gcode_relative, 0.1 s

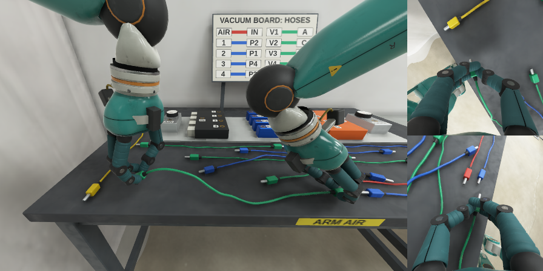R 397 -254 27, -6 -67 -74, -89 -30 34, 0, tips 0 -7 142, 12 -3 141, -12 13 147. L 406 121 61, 0 19 -98, 85 -53 -10, 0, tips 0 8 143, 12 1 143, -12 -14 146. Base. Head 0 29. Camera 199 0 246, 88 0 -48, 0 -100 0

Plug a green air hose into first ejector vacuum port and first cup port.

T1 G91 G1 X1.1 Y2.3 Z7.7 A4.0 B-0.1 C0.0 S0.0
T1 M100 (thumb) 0.0 -6.0 4.0
T1 M100 (index) 0.0 3.9 2.1
T1 M100 (middle) 0.0 4.0 3.0
T2 G91 G1 X1.2 Y-0.2 Z1.4 A-0.5 B0.0 C0.5 S0.0
